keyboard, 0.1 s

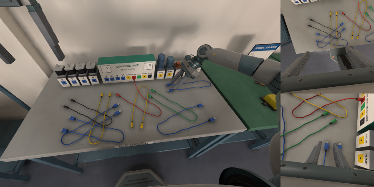R 225 535 544, -50 86 -8, -17 -1 98, 40. L -302 173 289, 0 100 0, 99 0 12, 128. Base. Camera 596, 0 75 66, 100 0 0

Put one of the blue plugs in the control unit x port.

R> a1 f9 x7
